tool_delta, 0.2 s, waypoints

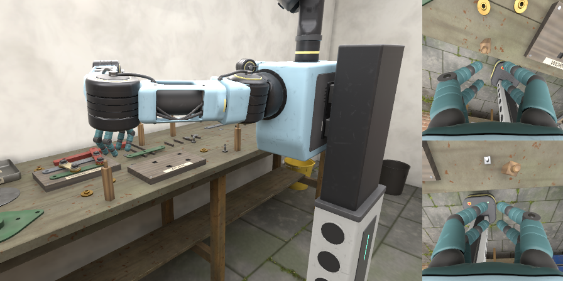R 140 277 1164, 0 100 0, 74 0 67, 14, tips 18 -15 131, 19 15 131, -19 15 131, -19 -15 131. L -282 272 788, 1 100 0, 46 0 89, 33, tips 19 25 131, 19 -25 131, -19 -24 131, -19 24 131. Base. Camera 1262, 0 30 95, 100 0 0

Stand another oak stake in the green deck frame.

R500500500500500500501t500500500i500500500m500500500r500500500 L515486526501501490499t500500500i500500500m500500500r500501500 B500500500
